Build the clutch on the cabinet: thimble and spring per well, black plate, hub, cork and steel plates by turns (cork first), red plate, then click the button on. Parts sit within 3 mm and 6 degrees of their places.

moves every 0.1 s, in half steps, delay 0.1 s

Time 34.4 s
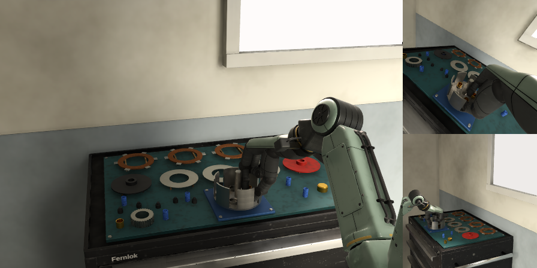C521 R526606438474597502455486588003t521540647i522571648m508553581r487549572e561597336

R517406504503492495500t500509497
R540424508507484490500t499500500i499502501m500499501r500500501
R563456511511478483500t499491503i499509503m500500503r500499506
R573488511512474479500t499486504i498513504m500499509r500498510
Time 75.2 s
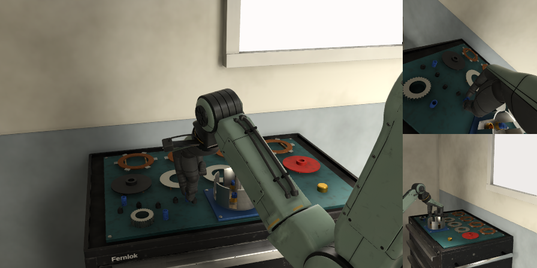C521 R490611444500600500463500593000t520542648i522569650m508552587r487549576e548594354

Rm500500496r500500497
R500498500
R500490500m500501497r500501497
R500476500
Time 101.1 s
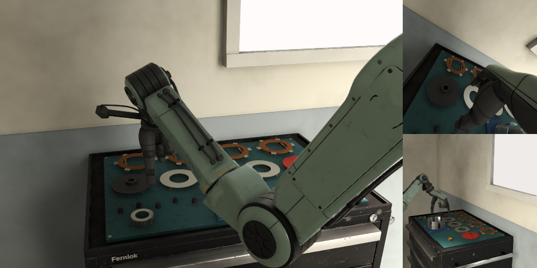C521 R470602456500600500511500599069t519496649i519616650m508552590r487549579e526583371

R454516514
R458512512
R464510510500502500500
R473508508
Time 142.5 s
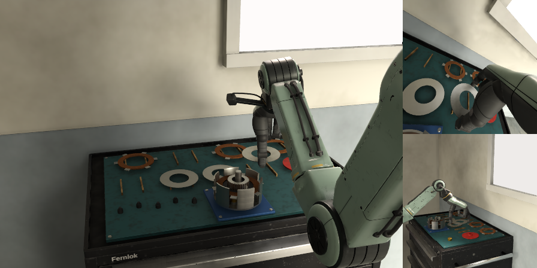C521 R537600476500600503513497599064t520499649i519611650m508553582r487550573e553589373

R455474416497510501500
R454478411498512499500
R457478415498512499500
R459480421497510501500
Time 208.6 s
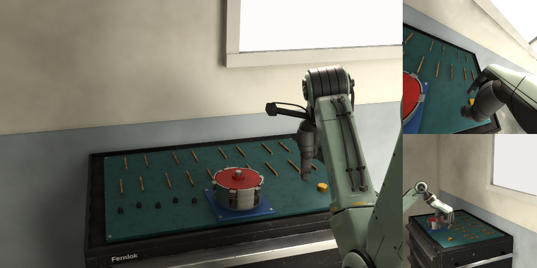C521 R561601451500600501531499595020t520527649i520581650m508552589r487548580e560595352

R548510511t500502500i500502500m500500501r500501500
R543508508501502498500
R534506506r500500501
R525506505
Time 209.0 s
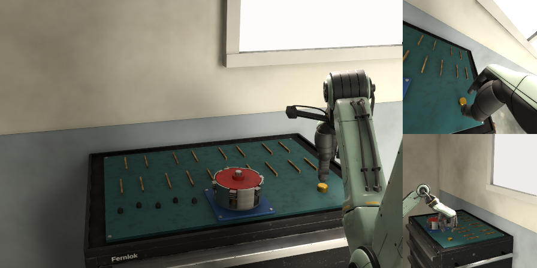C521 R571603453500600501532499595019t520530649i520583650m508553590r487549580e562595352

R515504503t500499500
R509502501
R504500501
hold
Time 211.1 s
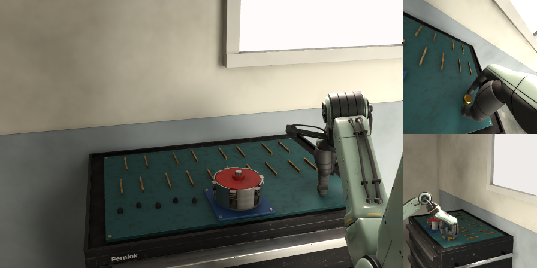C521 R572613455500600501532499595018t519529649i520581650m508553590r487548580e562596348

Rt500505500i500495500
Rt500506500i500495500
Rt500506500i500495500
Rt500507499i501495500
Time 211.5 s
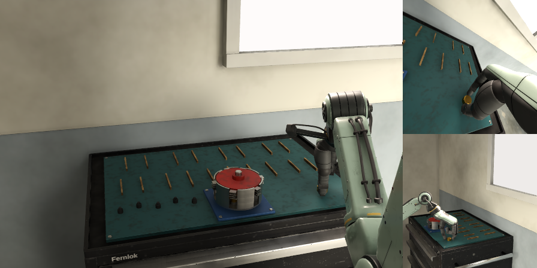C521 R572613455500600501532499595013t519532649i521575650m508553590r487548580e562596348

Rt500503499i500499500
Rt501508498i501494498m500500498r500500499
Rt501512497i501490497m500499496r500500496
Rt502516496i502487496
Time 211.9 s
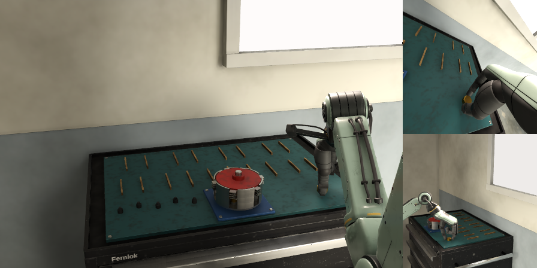C521 R572613455500600501532499595011t519533649i521573650m508553589r487548579e562596348

Ri502488496m500500496r500500496
Rm500500496r500500497
Rm500500496r500500497
Rm500500496r500500497
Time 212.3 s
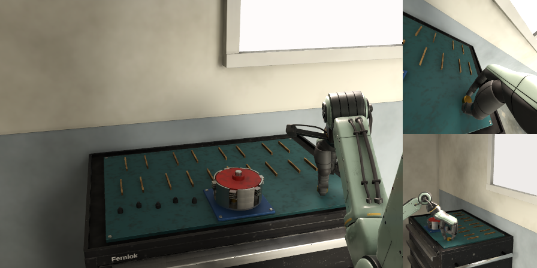C521 R572613455500600501532499595009t519534649i521573650m508552584r487549574e562596348

Rm500500496r500501497
R502502501
R500494500m500500496r500501497
R497482501
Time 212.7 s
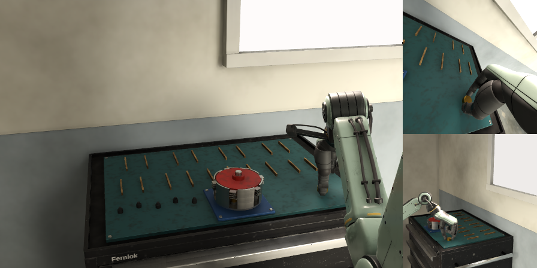C521 R572613455500600501532499595009t519535649i521573650m508552579r487549571e562596348

R481474496t501510498i501492498m500501497r500501497
R461470490t501507499i501495499
R435466485m500501500r500501500
R413462482t501508498i501493498
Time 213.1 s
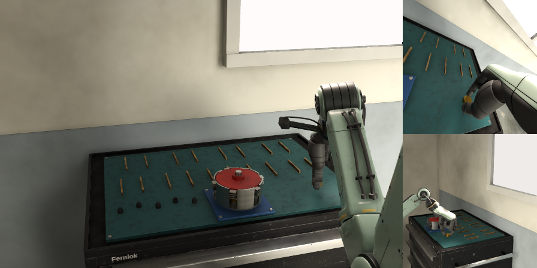C521 R566608454501600502532498595010t519535649i521574650m508553576r487551568e562596349

R405462479t501509498i501491498r500501500
R404462478t501511497i501490497
R404462478t502512497i502488496m500500499
R404462478t502513497i502487496
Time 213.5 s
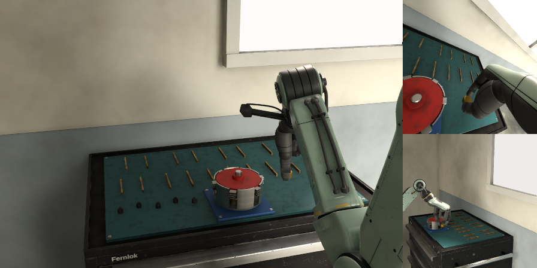C521 R545599449501600502532497595010t519535649i521574650m508554577r487552568e558595351

R405462479i502487496r500500499
R411464481
R428472485t502514496
R446482487
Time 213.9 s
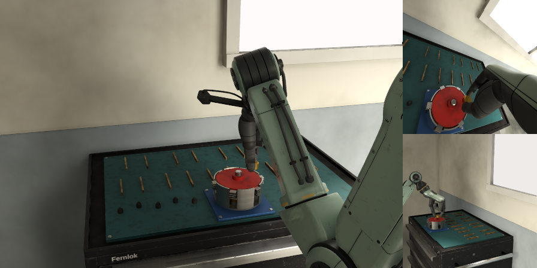C521 R525591444501600502532497595009t519535649i521573650m508554576r487552567e550593357

R468496493
R488508497
R498510499499500502500t501511497i501489497
R500506500t501507498i501493498
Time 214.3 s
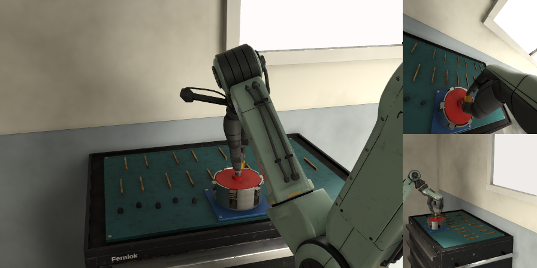C521 R519591443501600502532498595009t520536649i521574650m508554576r487552567e546593359

Rt501506499i501494499m500500501r500500501
Ri501494498m500500502
Rr500499502
Rm500500502
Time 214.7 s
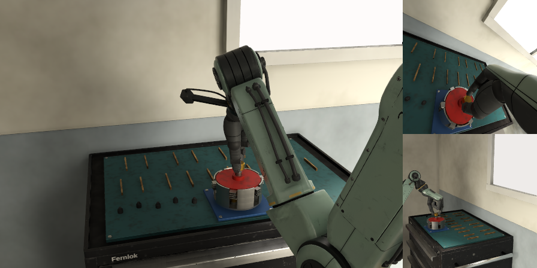C521 R519591443500600502532498595010t519535649i521574650m508554577r487551568e547593358

hold
hold
R500504500
R498510499
R500512500
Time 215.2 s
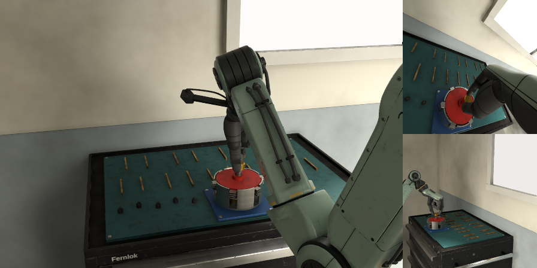C521 R519592443500600502532498595010t520535649i521574650m509553578r487551569e547593358

R500512500
R500510500
R500510500
hold
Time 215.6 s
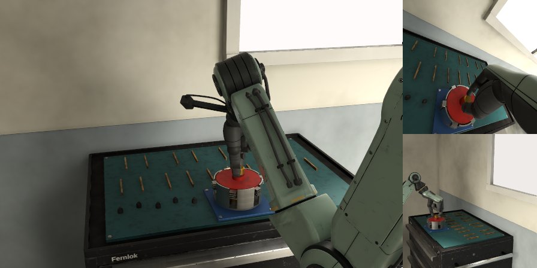C521 R519594443500600501532499595010t520535649i521574650m509553578r487551569e548593356

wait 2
Rt501505499i501495499
Rt500502500i500498500
Rt500499500i500501500
hold
Rt500499500i500501500
Rt500499500i500501500
Rt500497500i499503500
Rt500496500i499505500m500500502r500499503
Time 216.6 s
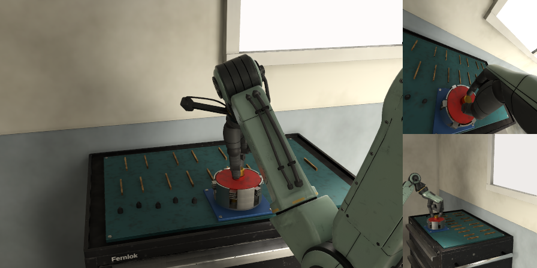C521 R519595443500600502532498595013t519533649i521576650m508554578r487551569e548593356

Rt500497500m500499506r500499506
Rt500499500m499500505r500499507
Ri500501500m499502505r500499506
Rm500501504r500499504
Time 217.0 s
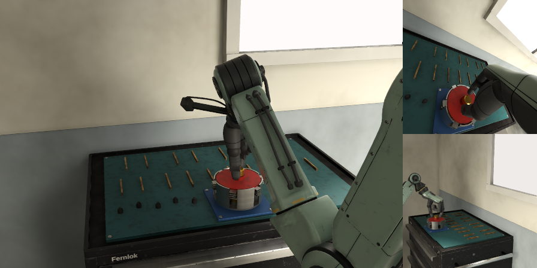C521 R519595443500600502532498595018t519530649i520581650m508553583r487549575e548593356

R500498500m500500503r500499503
R501492498m500500502
R501484498m500500502r500500501
R499482497
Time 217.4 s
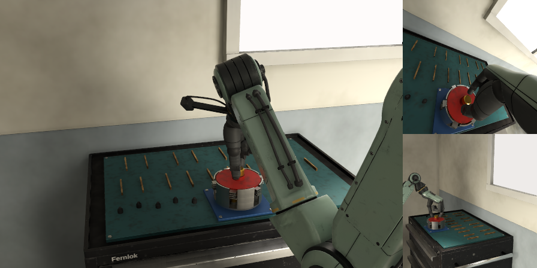C521 R519594443500600502532498595019t519530649i520581650m508554587r487548579e548593356

R499486497
R500492500m500499501
hold
Rm500499501
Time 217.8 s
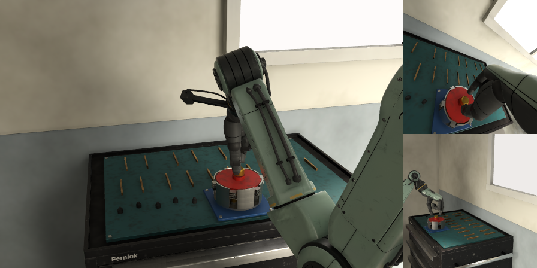C521 R519591442500600502532498595019t519530649i520581650m508553588r487548580e547593358

Rt500504500i500497500
Rt500507500i500494500
hold
Rt500506500i501494500
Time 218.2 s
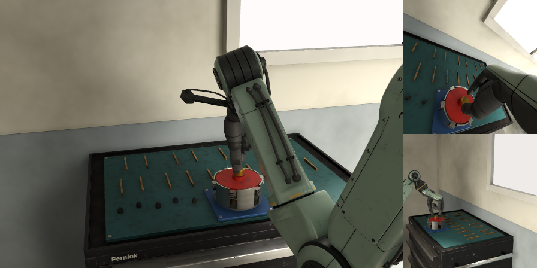C521 R519591442500600502532498595012t519534649i520578650m508552589r487548580e547593358

Rt500506500i501494500
Rt500506500i501494500
Rt500506500i500494500
Rt500506500i500494500
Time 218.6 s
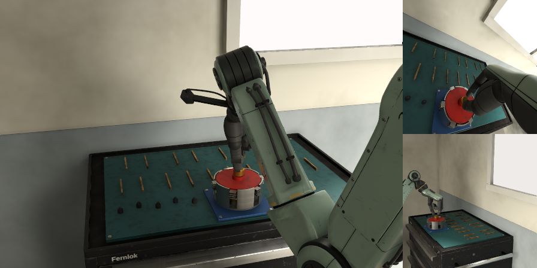C521 R519591443500600502532498595001t519541649i522571651m508552589r487548580e547593358

Rt500506500i501494500
Rt500506499i501494499
Ri501495499
R500506500t500508497i501491497m500500498r500500498
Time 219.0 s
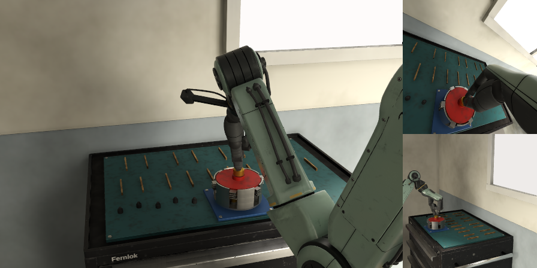C521 R519591443500600502532498595000t520548649i522564650m508552589r487548580e547593358

R500514500i501493498m500500496r500500496
R500516500t500504499i500496499
R501524498t501507498i501494498m500500496r500500496
R500530500m500500496r500501497
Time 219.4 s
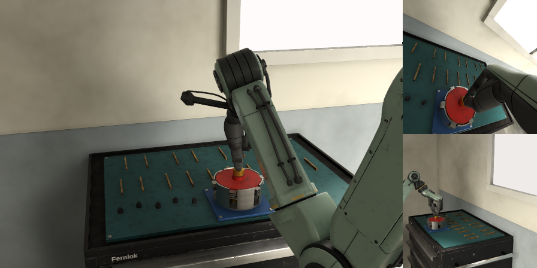C521 R519592443500600503532497595000t519548649i522563650m508553586r487548576e547593357

R501534498
hold
hold
R500524500
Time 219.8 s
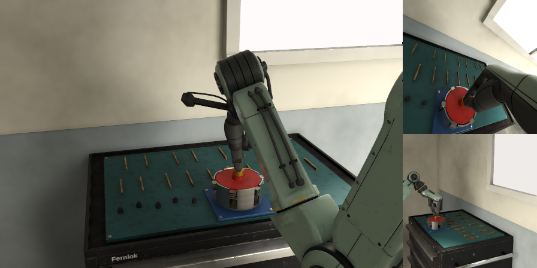C521 R519592443500600504532497595000t519548649i522563650m508553582r487549573e548593356

R500514500r500500499
R501504498m500500499r500501498
R501496498m500500498
R501494498t500501499i500500499m500500501r500500501
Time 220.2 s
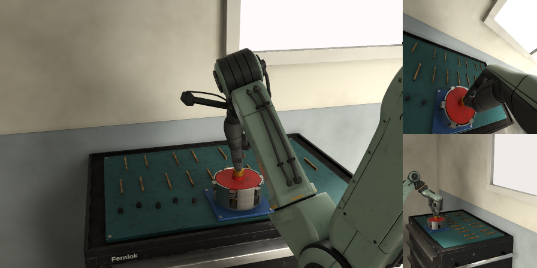C521 R519592443500600502532498595000t519548649i522563650m508553582r487550572e547593357

Rt500490500i498510500m500500505r500499505
Rt500483500i498517500m500500508r500499507
Rt500484500i498517500m500500507r500499506
Rt500490500m500500503
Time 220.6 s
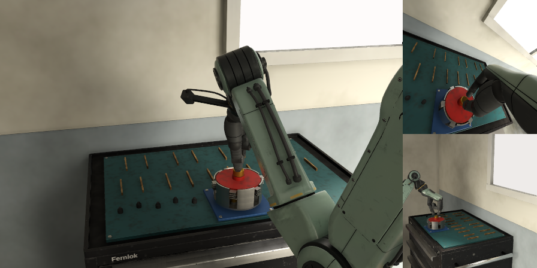C521 R519591442500600502532498595007t519537649i521575650m508552587r487549577e547593358

Rm500500501
hold
hold
R500510500
R499518502
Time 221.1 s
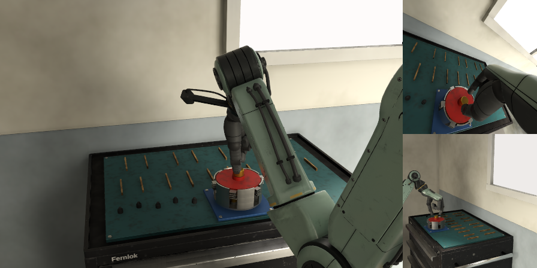C521 R519591442500600502532498595017t519531649i520582650m508552589r487548579e547593358

R499522502
R500520500
hold
hold
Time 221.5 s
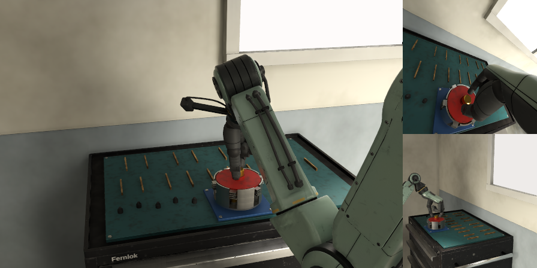C521 R519596443500600501532499595017t519531649i520582650m508552589r487548579e548593355

R500500500
Rt500504500i500497500
Rt500506500i500496500
Ri500496500
Rt500504500i500496500
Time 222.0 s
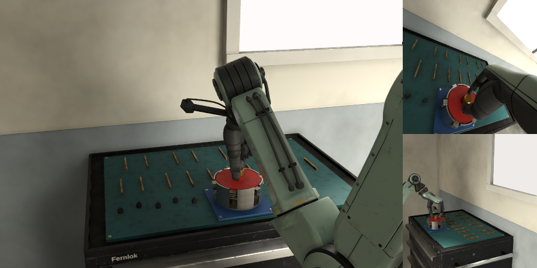C521 R519596443500600502532498595012t519534649i520579650m508552589r487548579e549594355

Rt500499500i500496500
Ri500496500
Rt500502499i500499499
Rt500505499i500497499m500500498r500500498
Rm500500496r500500496
hold
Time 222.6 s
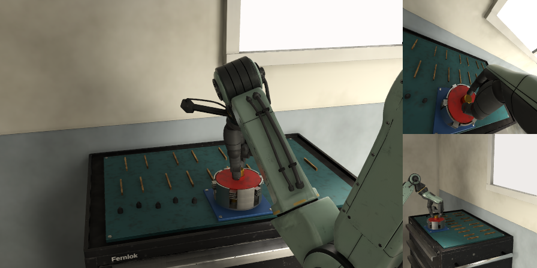C521 R519596443500600501532498595011t519535649i521576650m508552589r487548579e549594355

Rm500500496r500500497
R500500500m500500497r500501498
Rr500501498
R500498500m500500498
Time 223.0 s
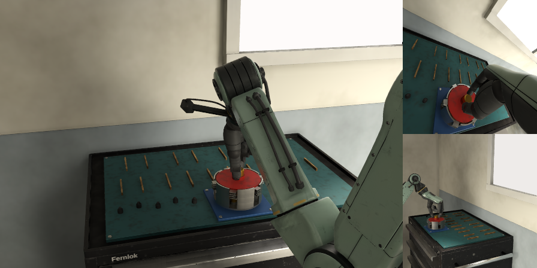C521 R519596443500600502532498595010t519535649i521576650m508553584r487549574e549594355

R500496500
R500494500
hold
hold
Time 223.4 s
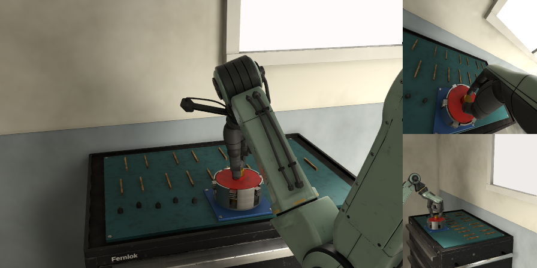C521 R519595443500600501532498595010t519535649i521576650m509553582r487549574e548593355

hold
R500492500
R500488500
R500496500
R500508500t500503500
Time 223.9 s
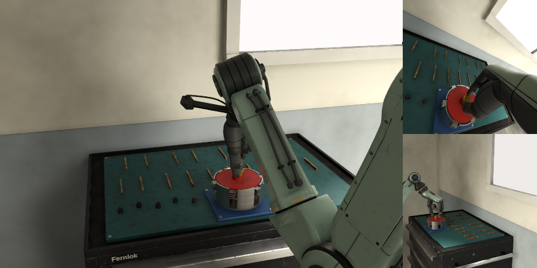C521 R519594443500600502532498595008t519537648i521575650m509553582r487549574e548593356

R500512500
R500514500i500499500
R500516500
hold
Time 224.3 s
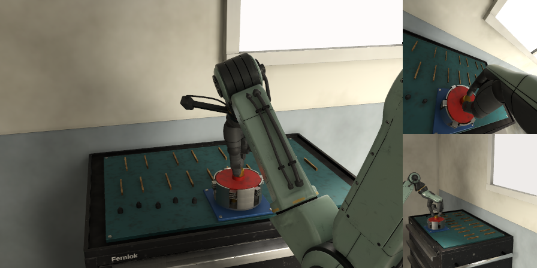C521 R519594442500600502532498595007t519538649i521575650m509553582r487549574e548593356

hold
hold
Rt500503499
Rt500501500i500499500
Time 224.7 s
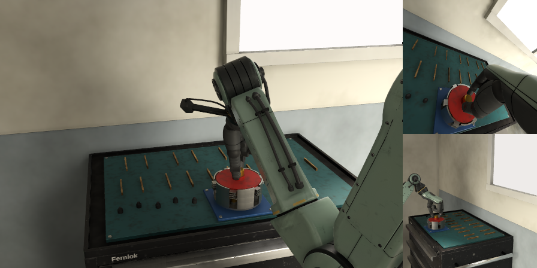C521 R519596443500600502532498595009t519536649i521576650m509553582r487549574e548594355

Rt500499500i500501500
hold
Rt500499500i500501500
Rt500499500i500501500
Rt500497500i499503500
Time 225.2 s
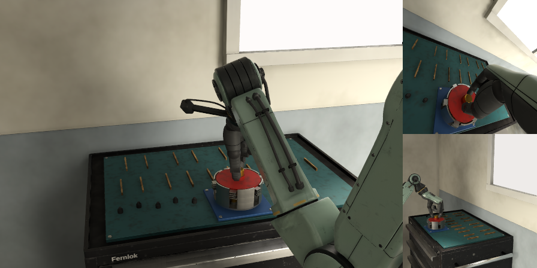C521 R519596442500600502532498595012t519534649i521578650m509553582r487549574e549594355

Rt500495500i499505500m500500502r500500502
Ri499503500m500499504r500499504
Rt500498500m500499504r500499505
Rm499499504
Rm499500503r500500502
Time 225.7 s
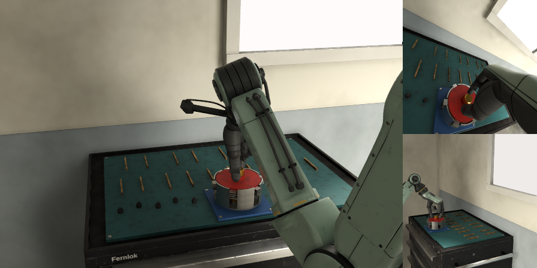C521 R519596443500600502532498595018t519530649i520582650m509552585r487549577e549594355

R500498500
R500488500m500501502r500500501
R500480500
R501478498
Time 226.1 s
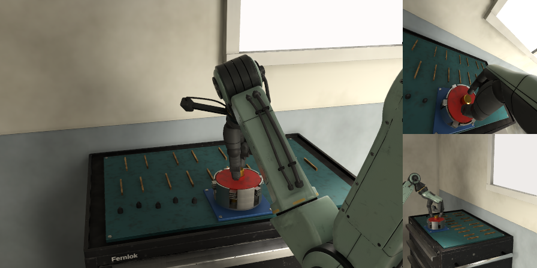C521 R519594443500600502532498595018t519530649i520582650m508552589r487548579e548593356

R501482498
R500490500
hold
hold
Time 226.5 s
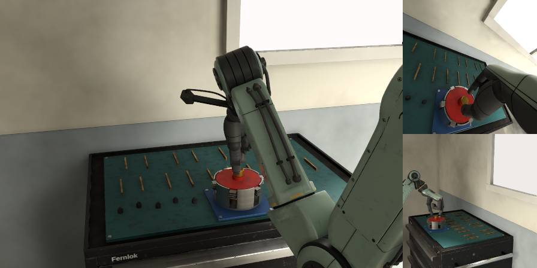C521 R519591442500600502532498595018t519530649i520582650m508552589r487548580e547593358

Rt500504500i500497500
Rt500507500i501494500
Ri501494500
Rt500506500i501494500
Rt500506500i500494500
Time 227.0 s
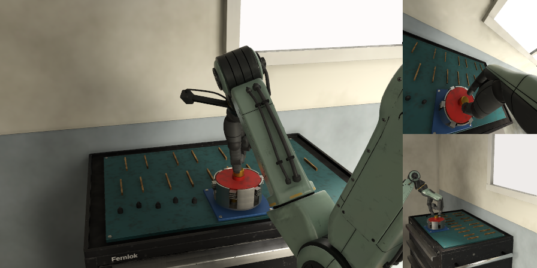C521 R519591442500600502532498595010t519536649i521577650m508552589r487548580e547593358

Rt500506500i500494500
Rt500506500i501494500
Rt500506500i501494500
Rt500506500i501494500
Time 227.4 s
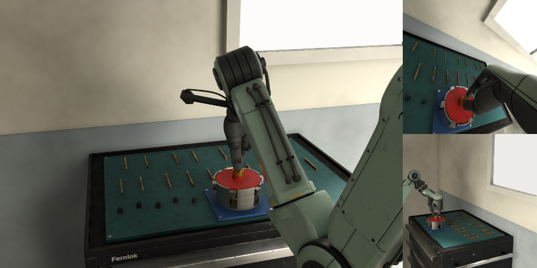C521 R519591442500600502532498595000t519542649i521570651m508552589r487548580e547593358

Rt500506500i501494500
Rt500504499i500495499
R500506500t500509497i501491497m500500498r500500498
R500512500t501507498i501493498m500500496r500500496
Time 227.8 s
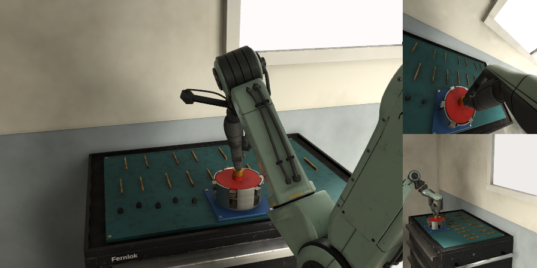C521 R519591442500600502532498595000t519548649i522564651m508552589r487548580e547593358

R500514500t501506499i501495499
R500520500m500500496r500500496
R500526500t500504498i500498499r500501498
R500532500t500503499i500499500m500500501r500501500
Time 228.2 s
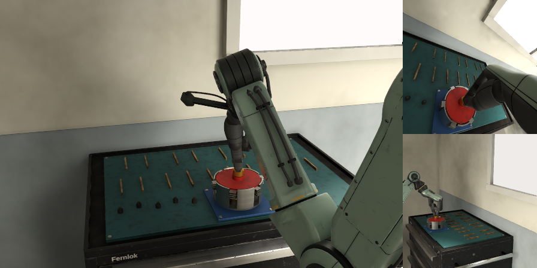C521 R519592442500600503532497595000t519548650i522562650m508552585r487548575e548593357

R500538500i500501500r500500503
R498542499t501516496i502489496m500500503
Rt501517495i502488496m500500497r500500498
Rt502518494i503487495
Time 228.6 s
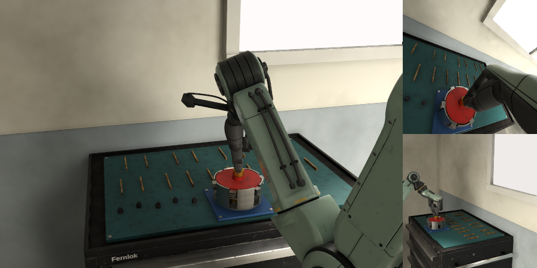C521 R519592442499600504532496595000t519547649i523561650m508552586r487549577e548593356

hold
Ri502486495m500500496r500500497
Rt501517494i501487495r500501497
R497536501t501515495i501490496m500500496r500501497
